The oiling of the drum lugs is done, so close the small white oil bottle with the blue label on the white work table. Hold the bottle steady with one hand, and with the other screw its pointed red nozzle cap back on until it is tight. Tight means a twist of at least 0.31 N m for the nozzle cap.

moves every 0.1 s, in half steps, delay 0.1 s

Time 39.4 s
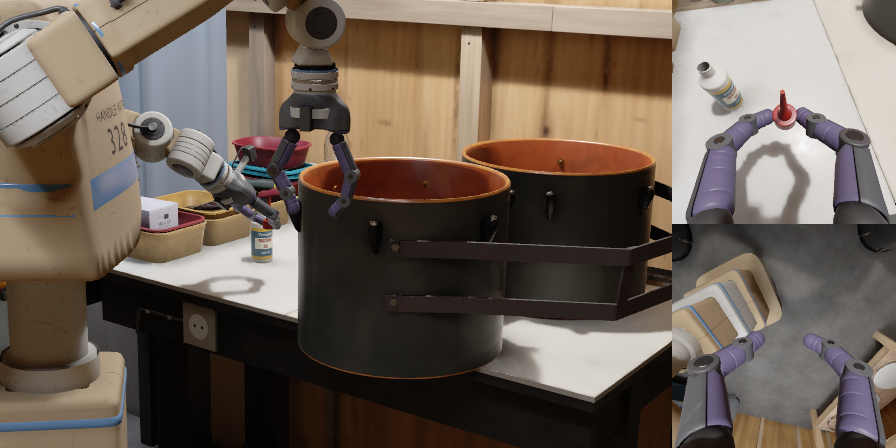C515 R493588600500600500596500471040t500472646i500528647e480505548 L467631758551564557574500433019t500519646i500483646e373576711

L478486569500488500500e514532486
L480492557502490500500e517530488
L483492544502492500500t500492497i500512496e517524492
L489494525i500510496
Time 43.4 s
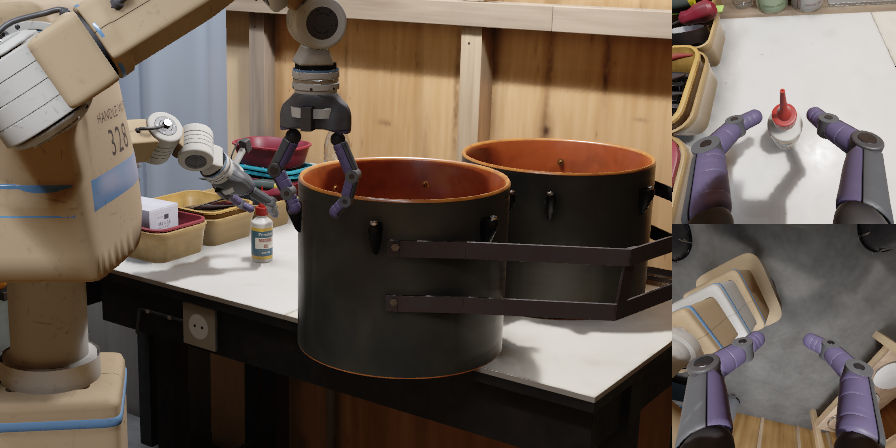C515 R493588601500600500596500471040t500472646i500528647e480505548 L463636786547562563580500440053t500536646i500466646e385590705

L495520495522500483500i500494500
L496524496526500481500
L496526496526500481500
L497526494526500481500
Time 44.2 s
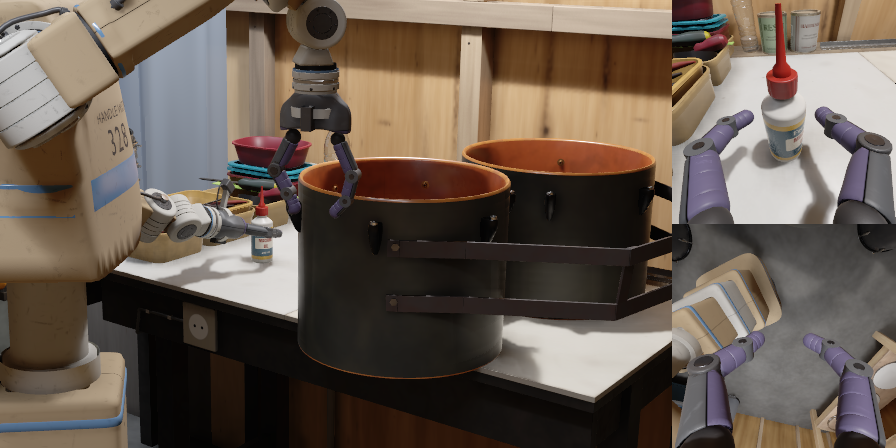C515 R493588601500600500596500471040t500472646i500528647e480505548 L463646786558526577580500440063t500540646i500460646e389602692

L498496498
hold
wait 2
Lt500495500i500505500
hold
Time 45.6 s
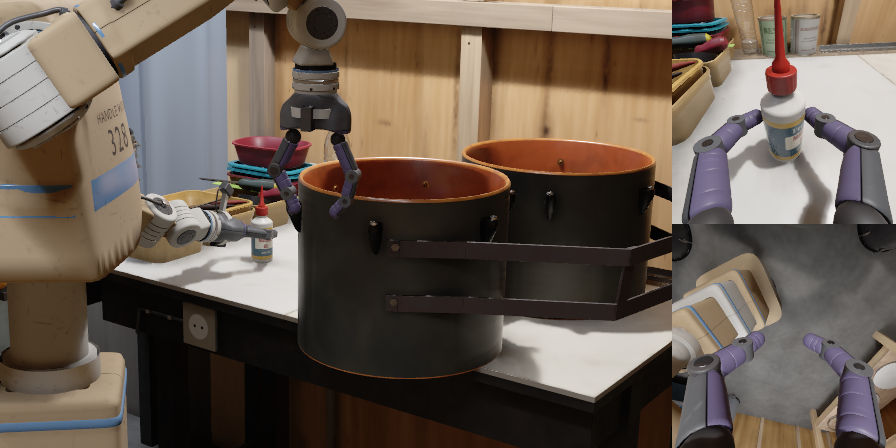C515 R493588600500600500596500471040t500472646i500528647e480505548 L463646786558525577580500440040t500528646i500472647e389602692

L491480489t500487496i500519494
L482464482t500475490i500536484
L474450471500500500500t500466484i500547474
L473444461i500545475e442486485
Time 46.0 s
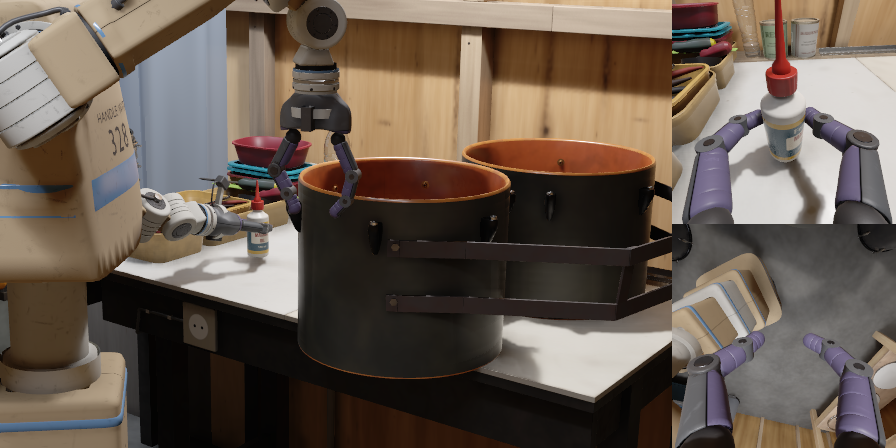C515 R493588601500600500596500471040t500472646i500528647e480505548 L459640782558526577580500440035t500526645i500474645e382601690

L473440445t500467484i500546475e437484475
L476442432e441488465
L482448416e450494452
L491456404502502500500e457498445
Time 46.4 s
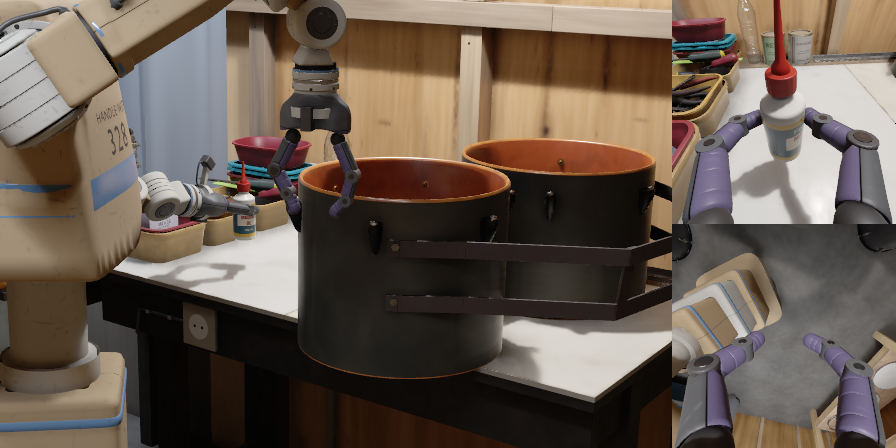C515 R493588600500600500596500471040t500472646i500528647e480505548 L454627765558526577580500440035t500525645i500474645e368598682

L496468402502512500500e456490453
L500476401502522498500e450476466
L504484401500532498500e447464476
L508490400500536500500e452460486
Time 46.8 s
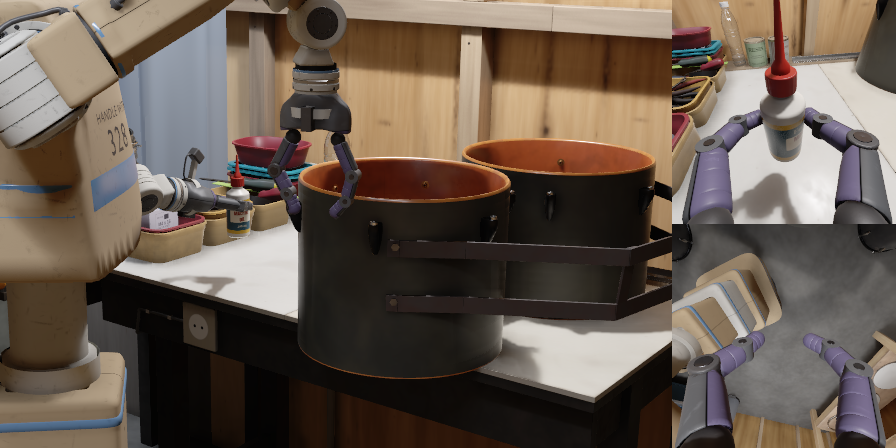C515 R493588600500600500596500471040t500472646i500528647e480505549 L454623747568526568571500429035t500525645i500474645e357594673

L511494402502538500500
L513496404500540498500
L513498402500540498500
L513498402500538500500
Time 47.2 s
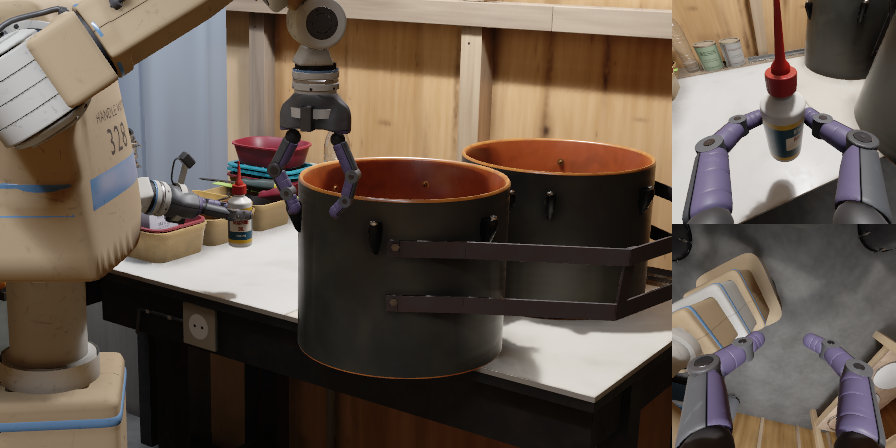C515 R493588600500600500596500471040t500472646i500528647e480505549 L458623723586526544546500411035t500525645i500474645e349585672

L513498404500538500500
R498496496500498500500 L513496402500540498500
R499490490500496500500 L513496404500540498500
R500482484502494500500 L513496404500538500500
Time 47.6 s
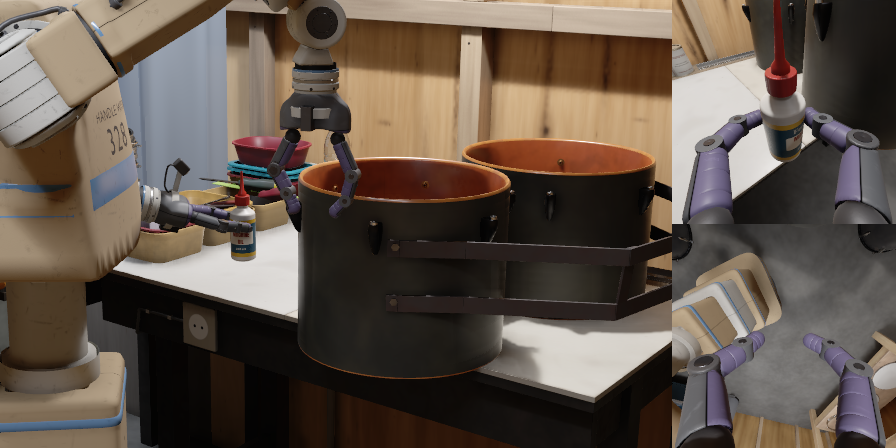C515 R493588600500600499596500473040t500472646i500528647e480505548 L460622705594526522523500403035t500525645i500474645e345580674

R500478480502492500500e494476483 L515498402500540500500
R500476480500490500500 L515496404500538498500
R499474478500488502500 L513496402500538500500e511492539
R499474478500488502500 L513498404500538500500
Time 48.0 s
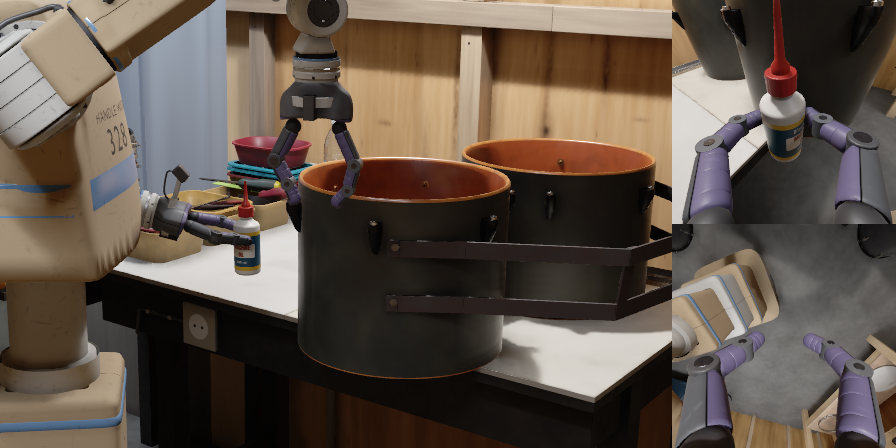C515 R494583596500600500598500480040t500472646i500528647e479500543 L463622683596526496496500400035t500525645i500474645e346577679

R501474478500490500500 L515498404500540500500
R500478480500490500500e488478485 L515494404500540500500
R500480482500492500500e486478488 L517492403500538500500
R500480482500492500500e489482489 L519492405500538500500
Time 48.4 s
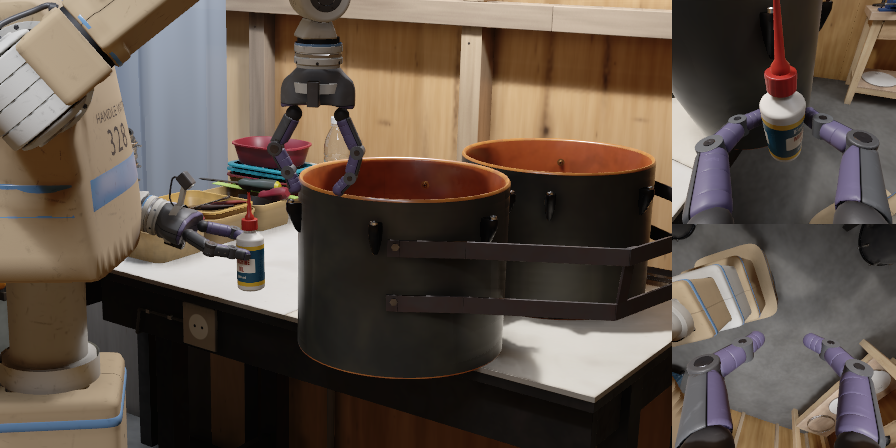C515 R494578592500600500599500487040t500472646i500528647e477496539 L467622662591526469468500405035t500525645i500474645e351580687

R498482484500494500500e493486491 L521490405500538500500
R499486488500496500500 L523488407500538500500
R499492492500496500500 L527484406500540500500
L530482410500538500500
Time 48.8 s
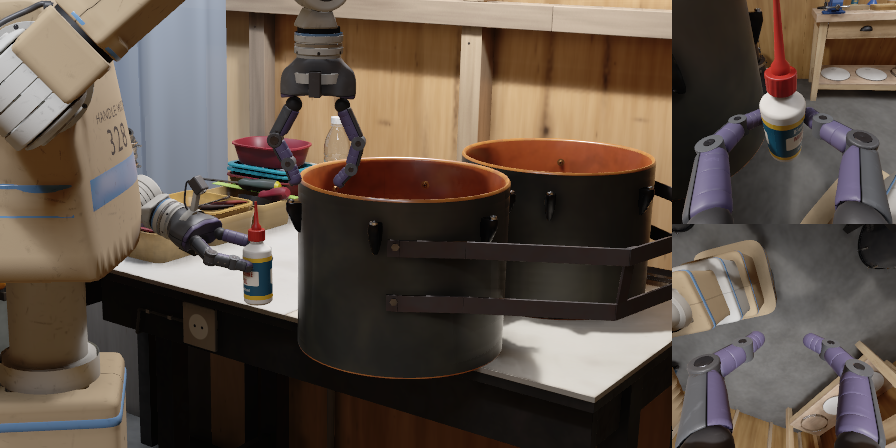C515 R494576590500600500600500491040t500472646i500528647e476493537 L472619638577526442440500420035t500525645i500474645e364588694

L532480410500534500500
L535478407500530500500
L537474405500518500500
L539472405
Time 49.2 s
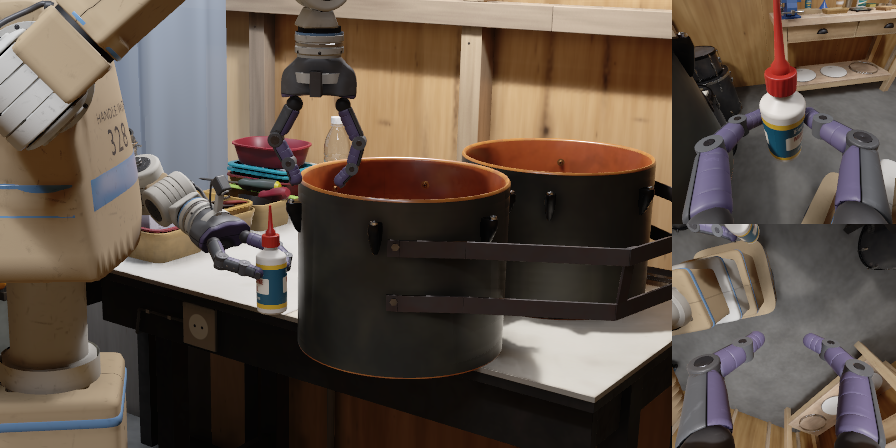C515 R494576590500600500600500491040t500472646i500528647e476493537 L479616621567526430428500431035t500525645i500474645e381599693

L541468403
L542466409
L543466416
L538470427
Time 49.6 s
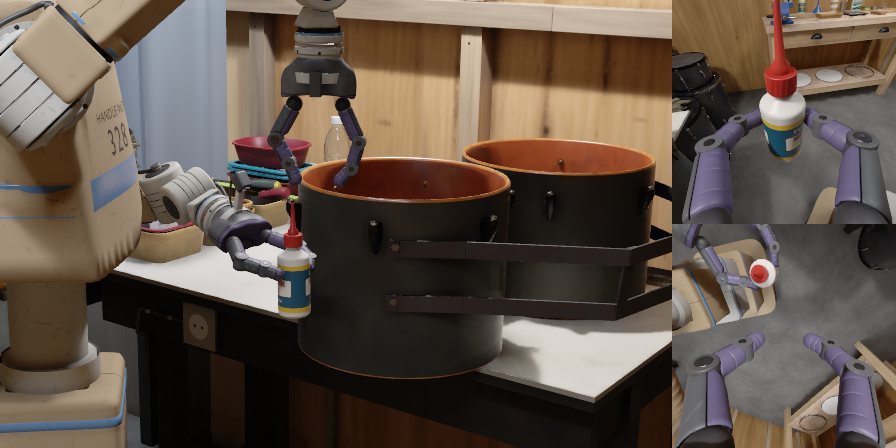C515 R494576590500600500600500491040t500472646i500528647e476493537 L488610602566526430427500431035t500525645i500474645e395610678

L531474438
L524476451
L515484470
hold
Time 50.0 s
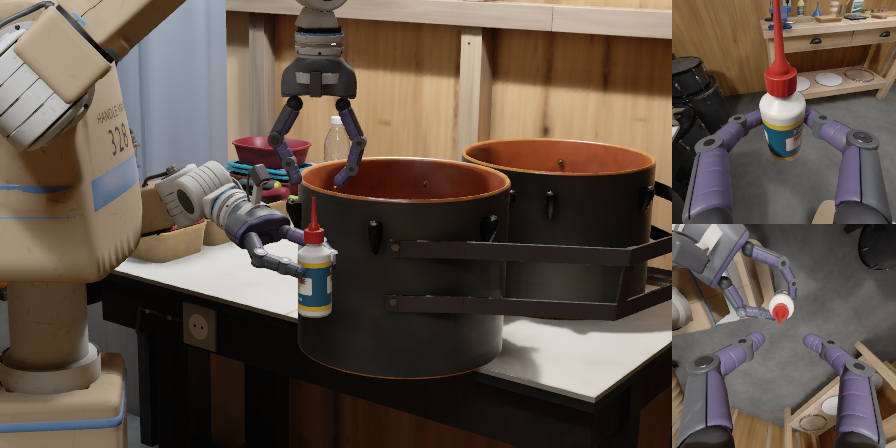C515 R494576590500600500600500491040t500472646i500528647e476493538 L493606591566526430427500431035t500525645i500474645e403613668

L498496496500502500500
hold
hold
hold
